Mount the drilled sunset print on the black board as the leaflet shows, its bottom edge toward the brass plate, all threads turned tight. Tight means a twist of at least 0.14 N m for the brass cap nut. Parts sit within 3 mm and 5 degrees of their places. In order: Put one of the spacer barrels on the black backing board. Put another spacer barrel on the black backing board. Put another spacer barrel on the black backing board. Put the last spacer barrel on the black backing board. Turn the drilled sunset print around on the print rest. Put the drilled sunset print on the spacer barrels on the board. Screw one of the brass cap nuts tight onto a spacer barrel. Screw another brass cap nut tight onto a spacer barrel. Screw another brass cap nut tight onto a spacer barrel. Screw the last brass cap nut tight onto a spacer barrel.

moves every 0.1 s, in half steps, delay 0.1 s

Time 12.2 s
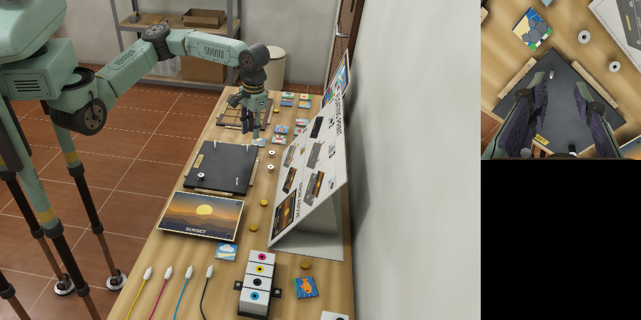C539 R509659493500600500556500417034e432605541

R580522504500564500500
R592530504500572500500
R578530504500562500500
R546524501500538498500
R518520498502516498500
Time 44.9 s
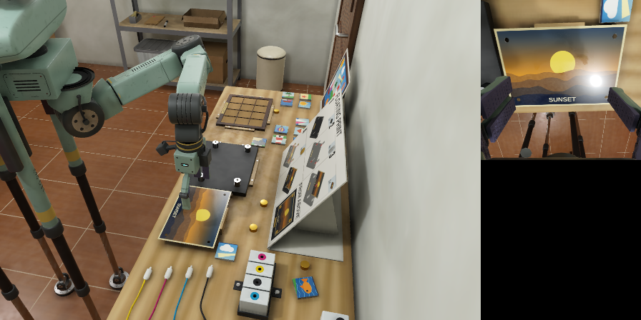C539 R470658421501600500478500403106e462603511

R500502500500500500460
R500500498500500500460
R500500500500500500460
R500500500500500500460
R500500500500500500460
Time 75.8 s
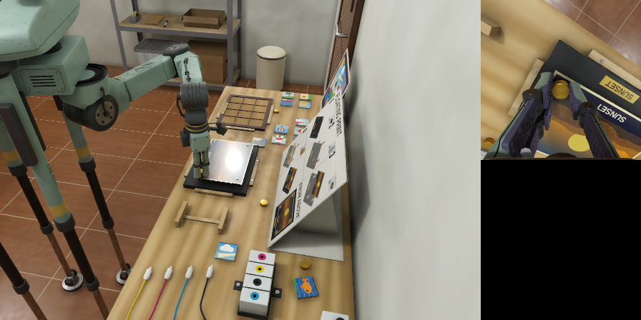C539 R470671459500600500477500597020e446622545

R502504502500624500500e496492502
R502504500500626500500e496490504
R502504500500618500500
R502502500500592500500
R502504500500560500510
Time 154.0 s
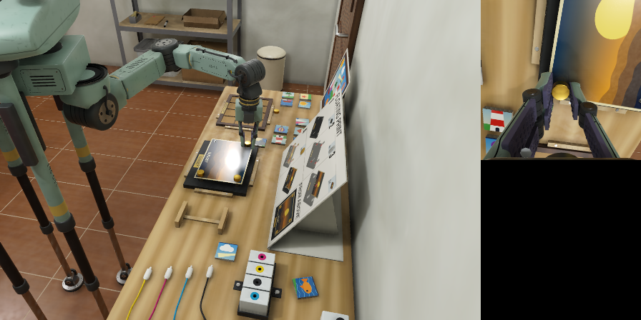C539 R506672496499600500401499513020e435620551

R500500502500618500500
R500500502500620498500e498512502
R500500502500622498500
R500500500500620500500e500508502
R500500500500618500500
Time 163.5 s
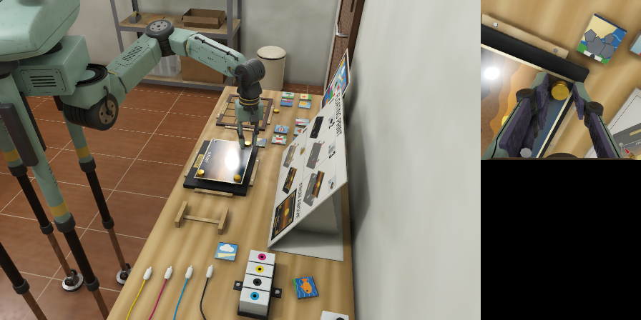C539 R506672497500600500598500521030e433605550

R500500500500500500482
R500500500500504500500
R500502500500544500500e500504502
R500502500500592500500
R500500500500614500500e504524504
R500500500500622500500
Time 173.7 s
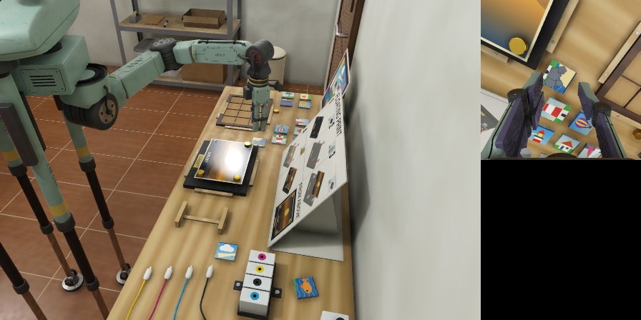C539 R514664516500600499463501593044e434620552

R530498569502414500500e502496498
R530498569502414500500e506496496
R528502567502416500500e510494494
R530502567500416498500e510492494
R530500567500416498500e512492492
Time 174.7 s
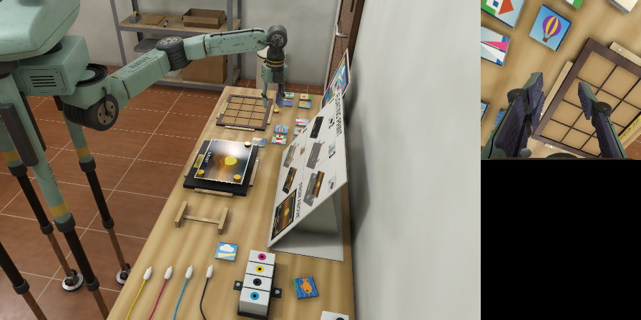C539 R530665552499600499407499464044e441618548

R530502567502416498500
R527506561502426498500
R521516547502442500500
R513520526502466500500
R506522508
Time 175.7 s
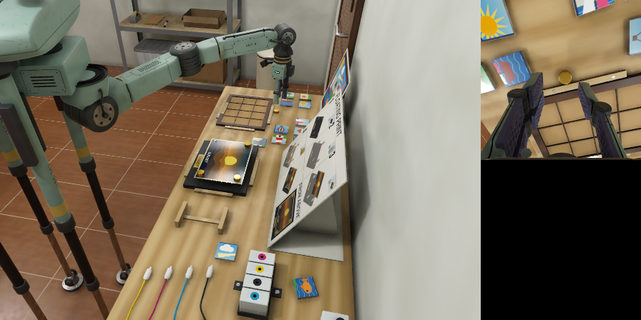C539 R538669569500600500456499410044e453619539

R496542490500508500500
R496552492
R498546496
R500534498e492512504
R500520500
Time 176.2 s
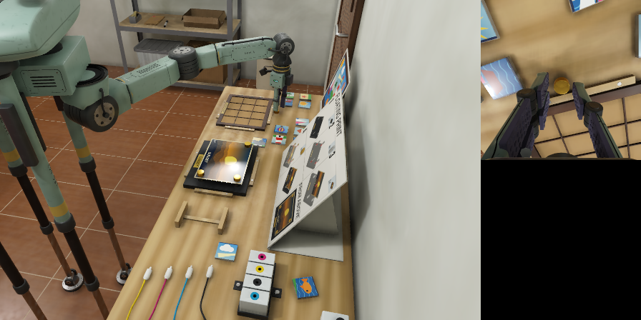C539 R537678567500600500453499412030e451624541

R500508502
R500504500
hold
R500500500500500500482
R500500500
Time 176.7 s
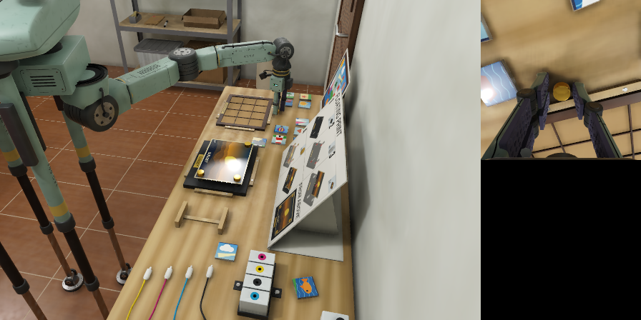C539 R537681567500600500453499412030e451625542

hold
hold
R498500498500500500500
hold
hold
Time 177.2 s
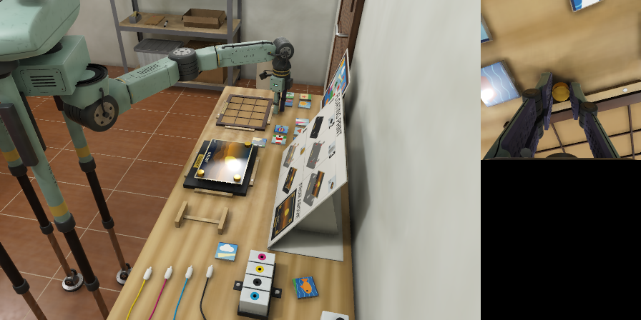C539 R537681567500600500453500412021e451625542

hold
R500458500
R498418500500498500500
R492402492500492498500
R480422480500480500500e480456512
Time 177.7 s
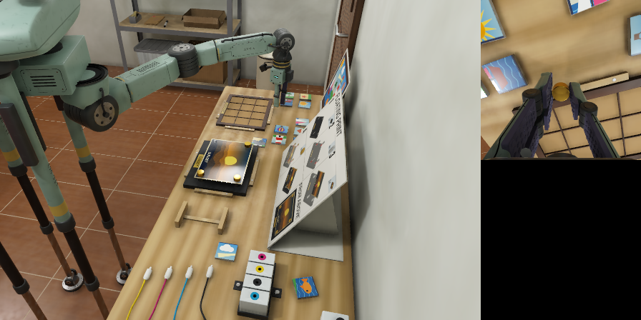C539 R537670567500600500454500411021e451621541

R463452459500458500500
R443476441500436500500
R432492428498424500500
R428498426496420502500e429500538
R430502424496420502500e433496530
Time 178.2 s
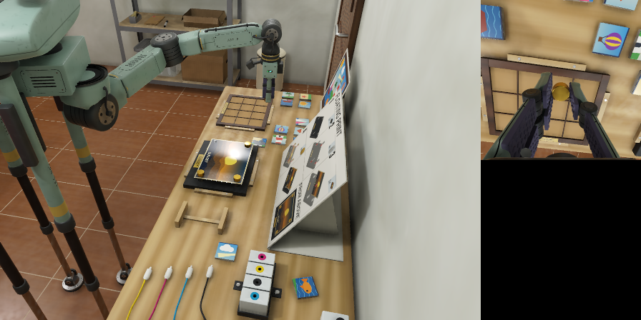C539 R524661554501600501501501400021e436615550

R428502422496418502500e441496525
R430500424498420502500e448496519
R430500424498420502500e450490515
R430500424498420502500e452490513
R430500424496420500500e452488511
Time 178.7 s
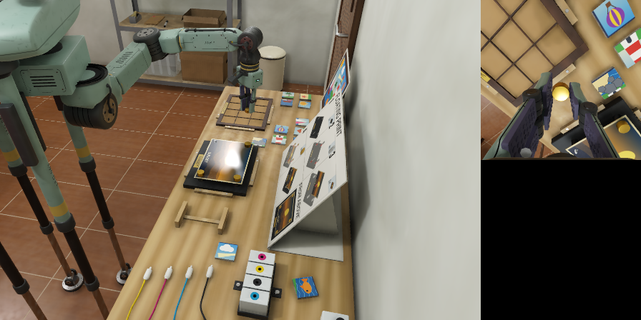C539 R503661532500600501573500432021e417613557

R430500424496420500500e458484507
R428500422498418502500e460480505
R430500424498420502500e466476501
R434502428498424500500e468474499
R444500437498432500500e476474497
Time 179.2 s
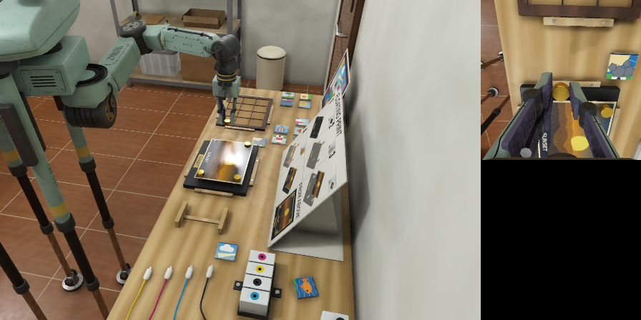C539 R487662514500600501599500490021e409608558

R453500449498444502500e482476498
R469500465498462502500
R481500478498478500500
R492500490498490500500
hold
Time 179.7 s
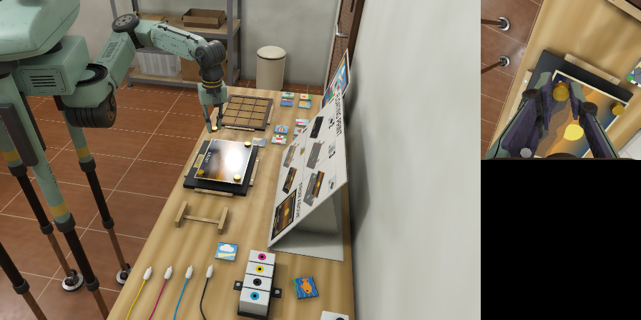C539 R477662504500600500596500527021e404603558

R500500500
hold
R500502498
R504512494
R504526492
R504534492
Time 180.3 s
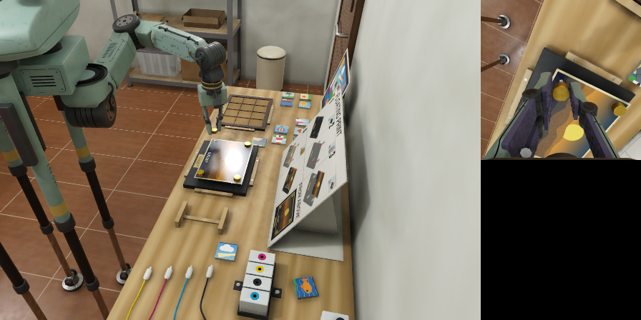C539 R477663503500600500596500527021e405603558

R502534496
R500526500
R500518500
R500512500
R500510500
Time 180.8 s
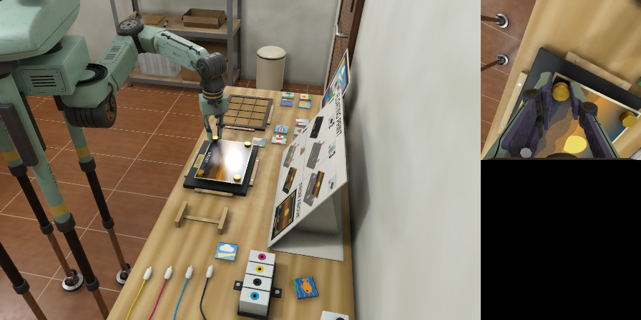C539 R478670503500600500596500527021e407607558

hold
R500504500
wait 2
R502504500500548500500e502510502
R504502500500598500500
R504502500500620500500e508530504
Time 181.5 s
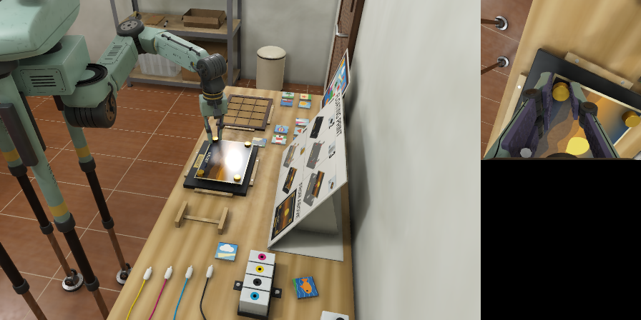C539 R478671503500600500599500515021e407608559

R504502498500624500500
R504502498500624500500e512530502
R502502496500624500500
R502502496500624500500e508524502
R502502496500624500500
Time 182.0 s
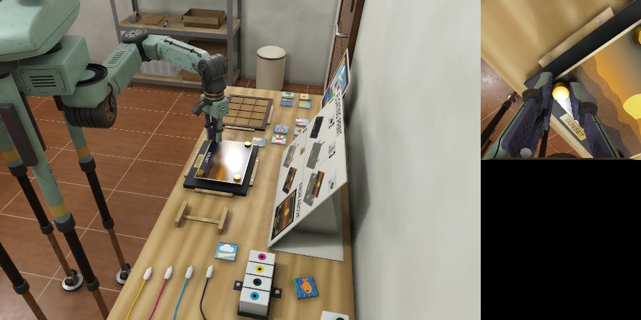C539 R479671502500600500559500419021e409616560

R500502496500622500500
R500502496500626500500e508524500
R498502496500626500500
R498502496500626500500
R498502496500624500500e498504502
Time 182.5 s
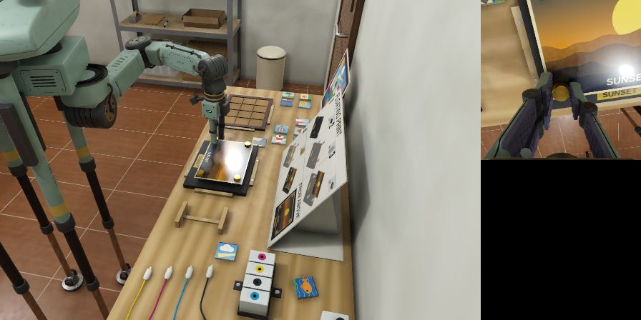C539 R479671501500600500444500417021e412624560

R496502498500622500500e494478500
R496502498500624500500
R496502500500622500500e500514500
R496502500500626500500
R496502500500624500500e492492502
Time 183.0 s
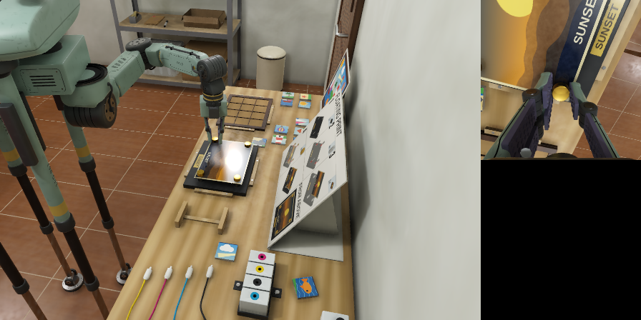C539 R478671501500600500400500502021e411623560

R496502502500622500500e492480500
R496502502500624500500
R498502504500622500500e500520500
R498502504500624500500e498496498
R500502504500622500500e494484500
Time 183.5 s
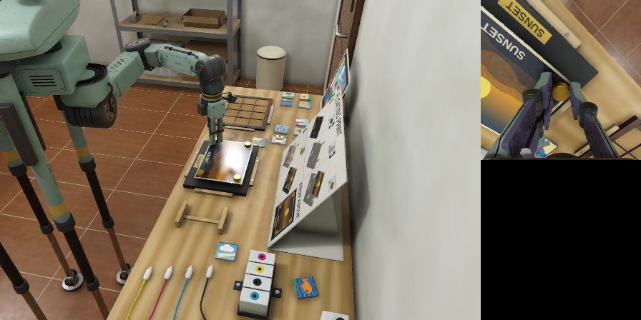C539 R477671501500600500459500591021e410624560

R500502504500616500500e496494500
R500502502500592500500
R500502502500558500510
R500502500500524500509
R500500500500496500500
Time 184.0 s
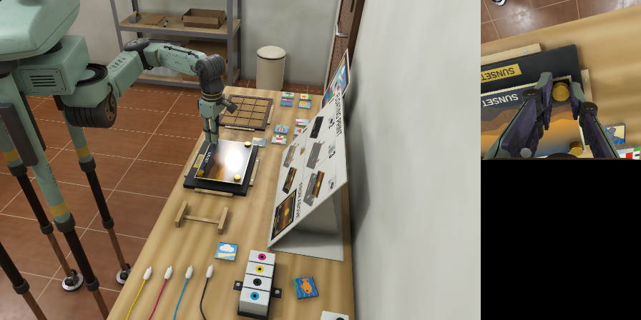C539 R477671502500600500544500590021e409624560

R500500498500448500500e498486500
R500500498500404500500
R500500498500382500500e498474498
R502500498500380500500
R502500496500380500500e500474498
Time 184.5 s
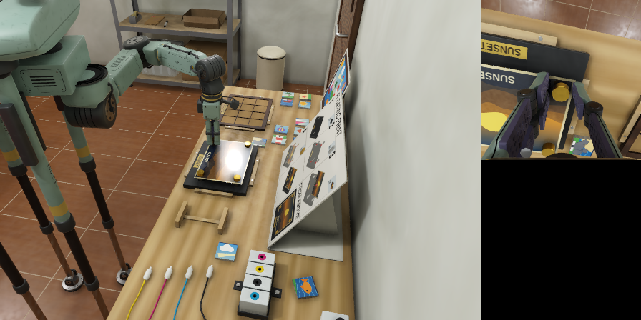C539 R477671502500600500490500599030e409621560

R502500496500380500500e502472496
R502500498500376500500e496468498
R502500500500376500500
R502500500498376500500e496466494
R502500500498378500500
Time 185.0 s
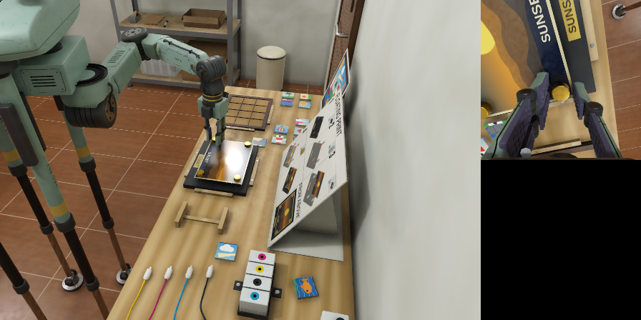C539 R478671501500600500406500535030e409613559

R502500502500376500500e496468494
R502500502500376500500
R502500500500378500500e496464492
R502500500500376500500
R502500502500376500500e496458488
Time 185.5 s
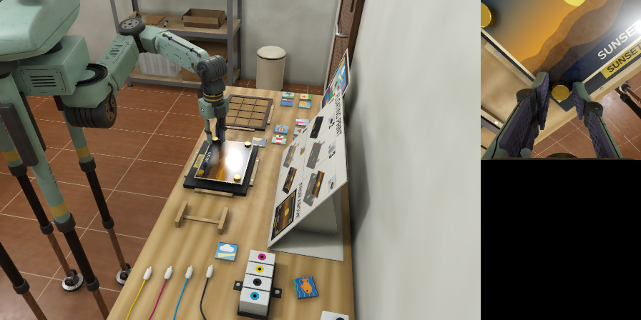C539 R478672501500600500435500424030e408603557

R500500502500378500500e496472492
R500500502500376500500e498498500
R500500500500378500500
R500502500500376500500e500506502
R498500502500376500500
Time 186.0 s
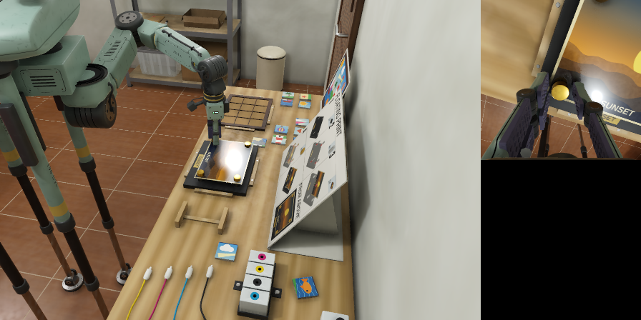C539 R478672502500600500528500404030e407600556

R498500500500376498500e496494498
R500500500500378500500e500506502
R500502500500378500500
R500502500500384500482
R500500500500424500500
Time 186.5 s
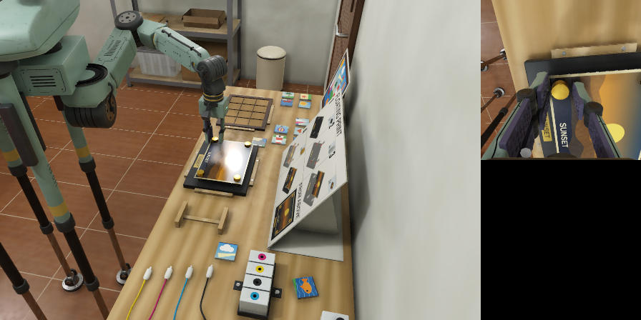C539 R478672502500600500599500483030e407600556

R500500500500476500500
R500500500500540500500
R500500500500592500500e502528510
R500500500500618500500
R500500500500622500500e504536510
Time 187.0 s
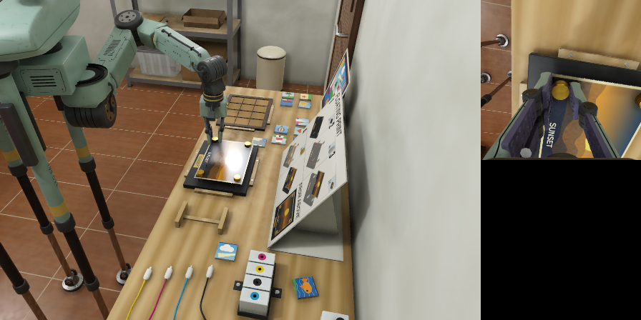C539 R478672502500600500599500486020e407600556

R500500500500620500500
R500500500500622500500e506534506
R500500500500622500500
R500500500500620500500e502528506
R500500500500618500500
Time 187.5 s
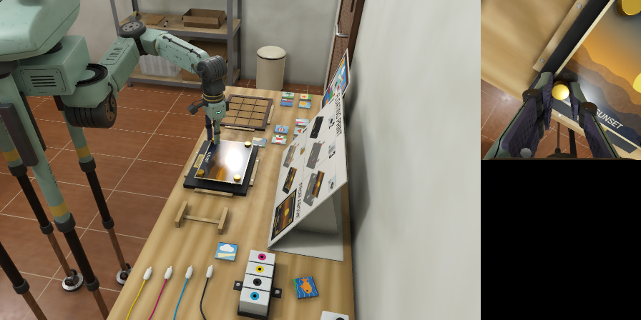C539 R478672502500600500531500405020e408610559

R500500500500618500500e504528504
R500500500500620500500
R500500500500622500500e502526504
R500500500500622500500
R500500500500622500500e502520502
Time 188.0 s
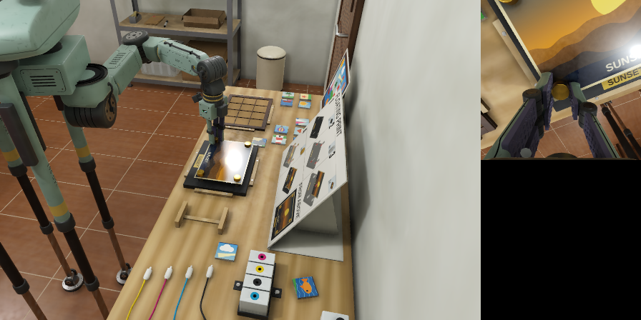C539 R478672502500600500431500427020e409617560

R500500500500620500500
R500500500500620500500
R500500500500620500500e504520500
R500500500500620500500
R500500500500622500500e500502500
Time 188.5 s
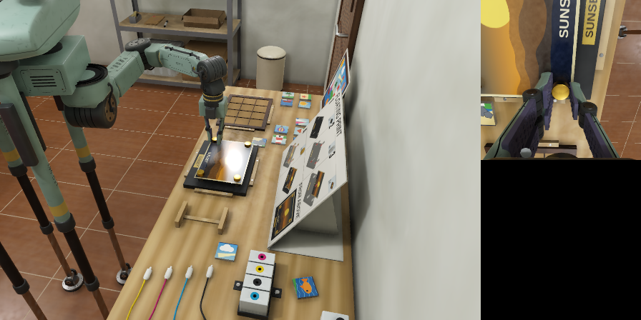C539 R478672502500600500404500527020e410624560

R500500500500620500500e496482500
R500500500500622500500e500486498
R500500500500620500500
R500500500500622500500e504520500
R500500500500618500500
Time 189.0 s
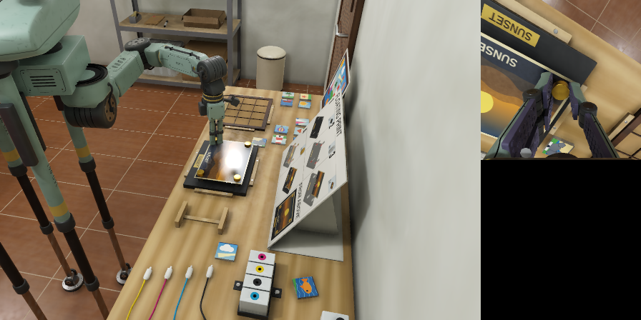C539 R478672502500600500480500598020e410624560

R500500500500590500500
R500500500500556500500
R500500500500528500500e502500500
hold
hold
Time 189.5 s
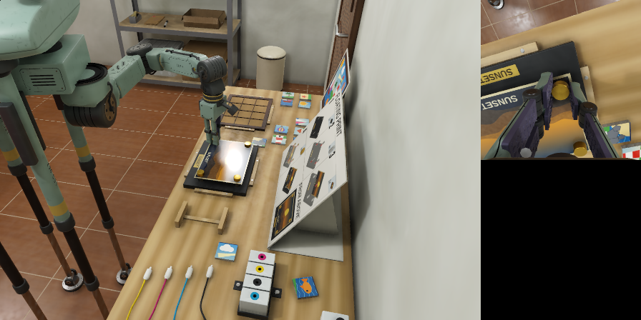C539 R478672502500600500547500588020e411628560

hold
R500500500500498500510
R500500500500488500500
R500500500500446500500
R500500500500404500500e500480498
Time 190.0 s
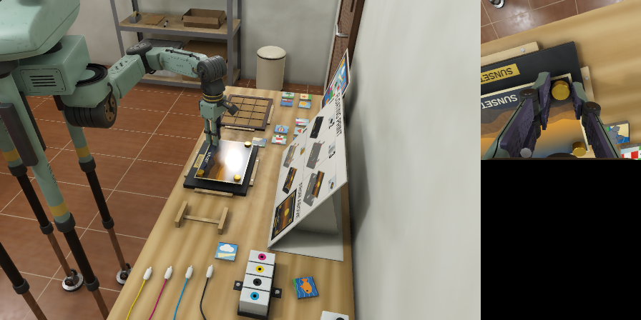C539 R478672502500600500540500592029e411627560

R500500500500384500500
R498498500500376500500e494474500
R498500500500378500500
R500500500500374500500e494472500
R500500500500376500500
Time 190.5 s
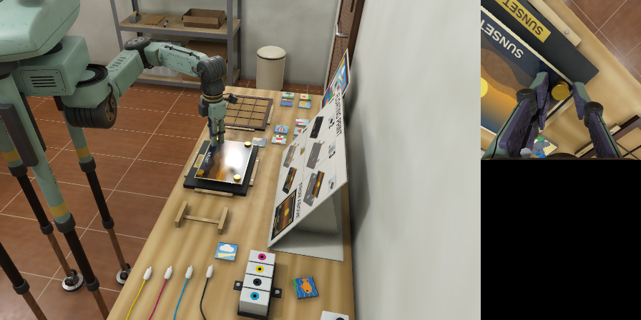C539 R478672502500600500440500580030e410622560

R500498500500376500500e496472498
R500500500500376500500
R500500500500376500500e494470498
R500500500500378500500
R500498500500380500500e496470496
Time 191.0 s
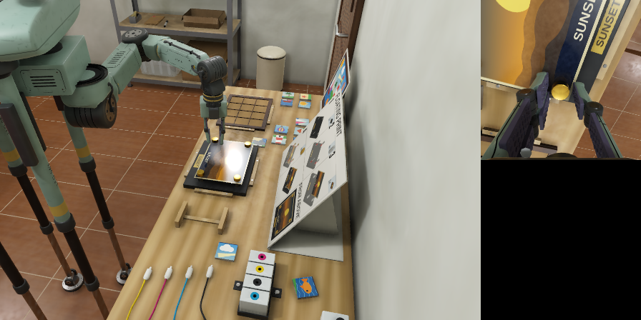C539 R478672502500600500405500470030e409614559

R500500500500378500500
R500500498500378498500e492468496
R500500498500374498500
R500498500500376500500e496464492
R502500500498378500500e496462490
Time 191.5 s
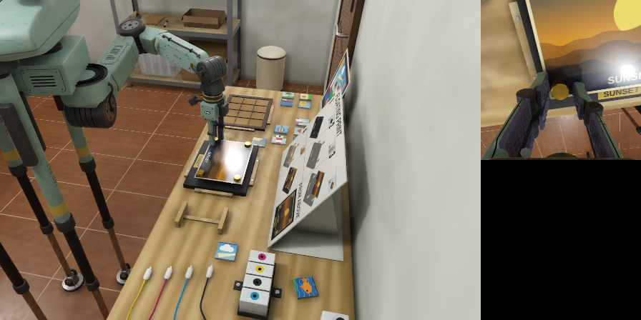C539 R478672502500600500485500401030e408605558

R502500500498378500500
R500500500500376500500e494462490
R500500500500378500500e498490498
R500498500500378500500
R500500500500376500500e498498500
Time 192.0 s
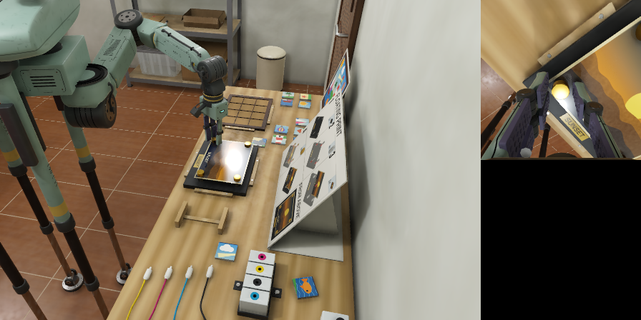C539 R478672502500600500575500434030e407599556

R500500502500376500500e500508502
R500500500500384500482
R502500500500422500500
R500500500500476500500
R500500500500542500500
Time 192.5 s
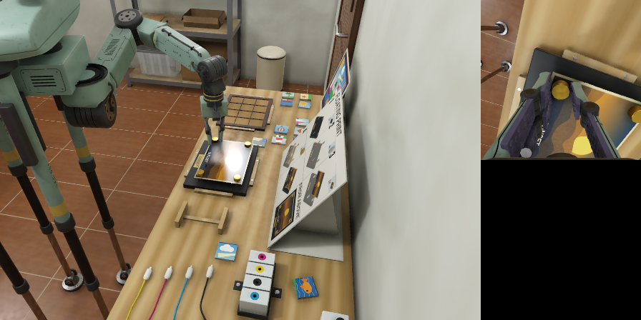C539 R478672502500600500599500517021e407599556

R500500500500592500500e504528508
R500500500500616500500
R500500500500622500500e502534510
R500500500500620500500
R500500500500622500500e502532508
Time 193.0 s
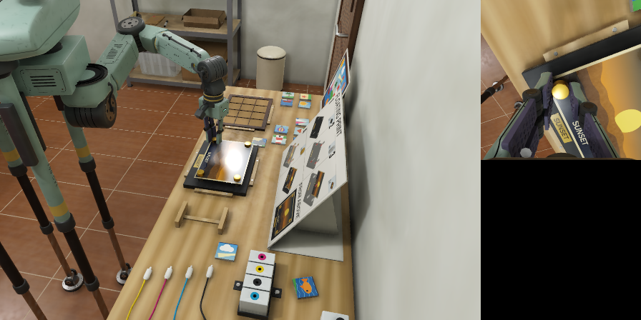C539 R478672502500600500577500436020e408605558

R500500500500622500500
R500500500500620500500e502530506
R500500500500622500500
R500500500500618500500e502524504
R500500500500620500500
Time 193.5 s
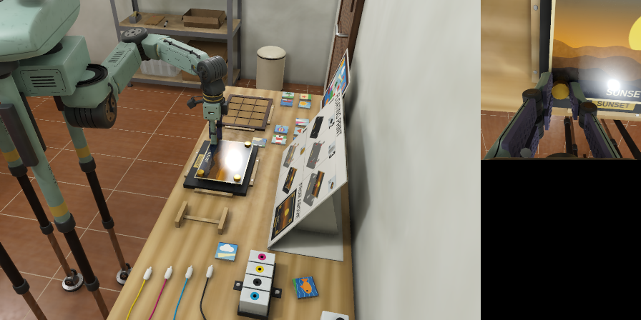C539 R478672502500600500479500402020e409614559

R500500500500622500500e504524502
R500500500500620500500
R500500500500620500500e502522502
R500500500500622500500
R500500500500622500500
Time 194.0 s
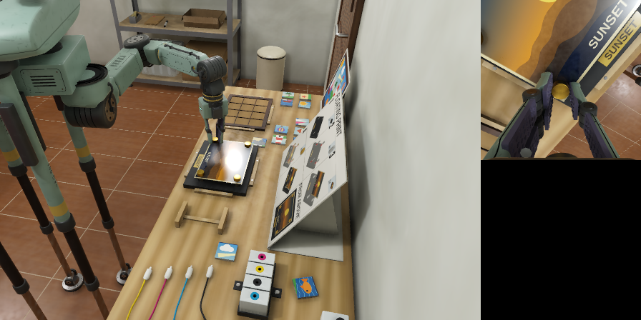C539 R478672502500600500404500474020e409621560

R500500500500620500500e506518498
R500500498500620502500
R500500498500620502500e500484500
R500500500500622500500e498480498
R500500500500620500500
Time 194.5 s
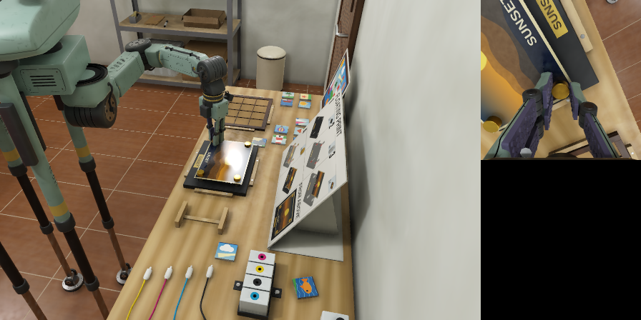C539 R478672502500600500432500574020e410624560

R500500500500622500500e506518498
R500500500500622500500
R500500500500616500500e504518500
R500500500500588500500
R500500500500558500510
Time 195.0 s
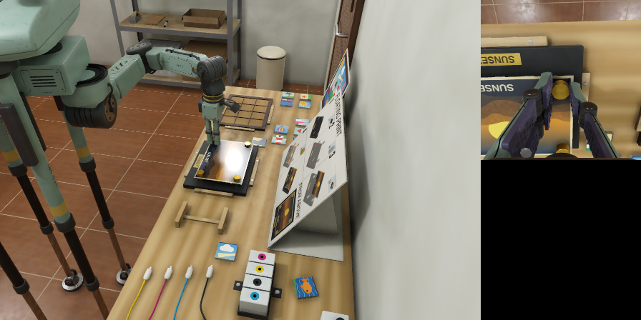C539 R478672502500600500531500595020e411627560

R500500500500526500500
R500500500500498500500
R500500500500448500500e498486500
R498500500500402500500
R498500500500380500500e492476502
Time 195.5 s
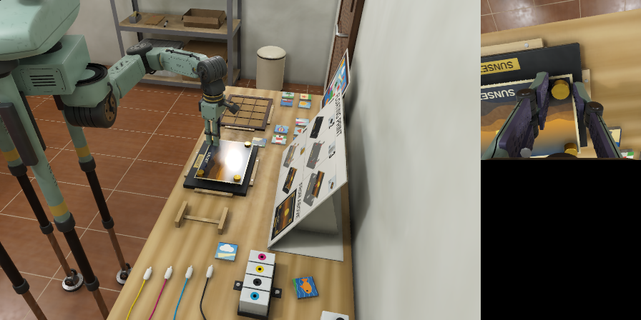C539 R478672502500600500514500599030e411626560

R500500500500376500500
R500498500500376500500e496476500
R500498500500376500500
R500500500500376500500e494472500
R500500500500378500500
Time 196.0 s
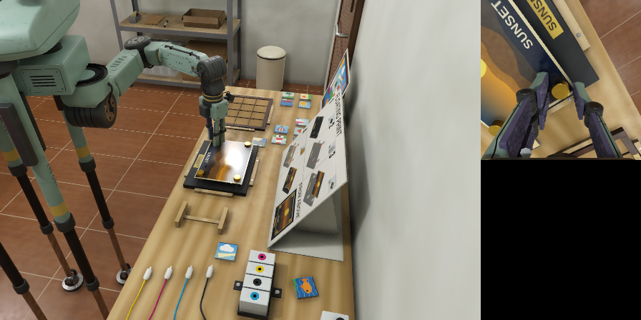C539 R478672502500600500424500565030e410622560

R500500500500376500500e496474498
R500500500498378500500
R500500500500374500500e494470498
R500498500500378500500
R500498500500378500500e494468496
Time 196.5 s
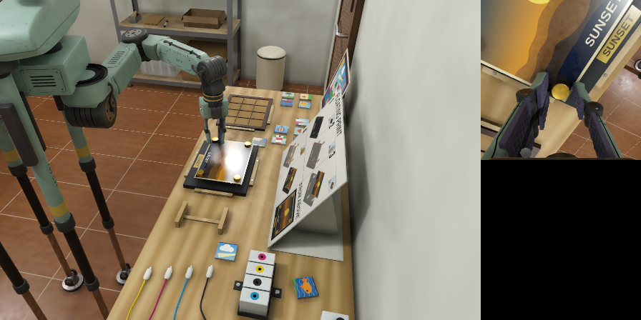C539 R478672502500600500408500460030e409615559

R500500500500376500500
R500500500500378500500e496468494
R502500498500378500500e494462494
R500500500500378500500
R500500500500378500500e494464492
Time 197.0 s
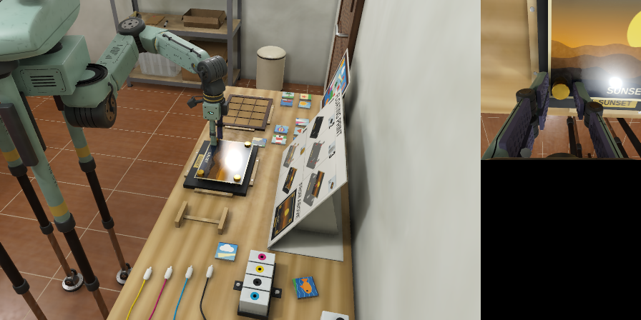C539 R478672502500600500507500400030e408604558

R500500500500378498500
R500498500500378500500
R500498500500376500500e500496498
R502500500500378500500
R502500500500378500500e502506502
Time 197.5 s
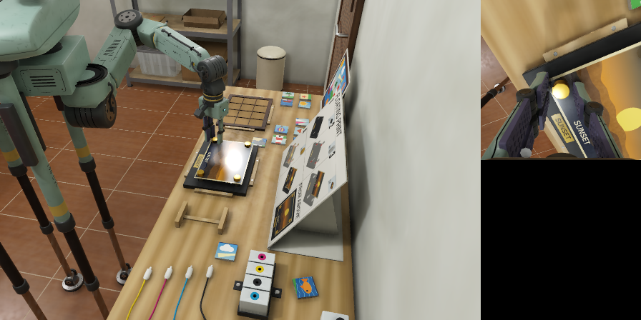C539 R478672502500600500593500463030e407599556

R500500500500386500500e498506504
R500500500500426498500
hold
R500500500500496500500
R500500500
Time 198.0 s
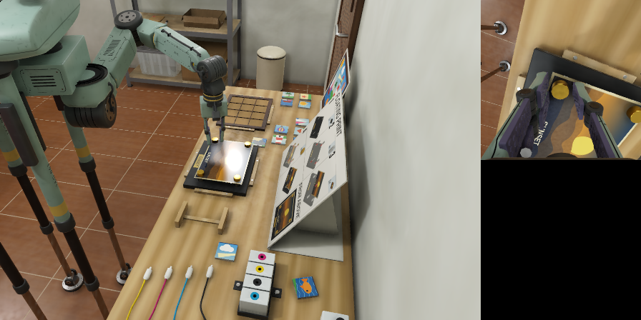C539 R478672502500600500599500517030e407600556

R500500500500500500482
R500500500500498500500
R500500500500504500500
R500500500500546500500
R500500500500592500500
R500500500500614500500e504534508
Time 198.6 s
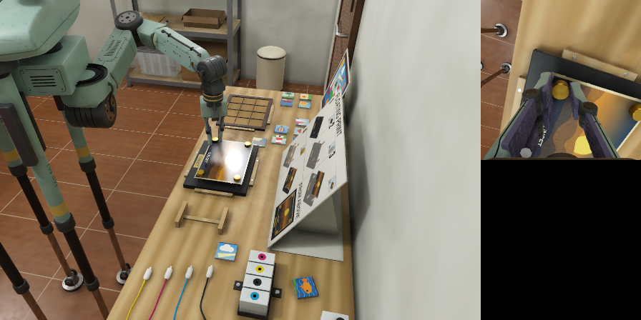C539 R478672502500600500600500505020e407601557

R500500500500618500500
R500500500500620500500e504530506
R500500500500620500500
R500500500500620500490e504530506
R500500500500620500500
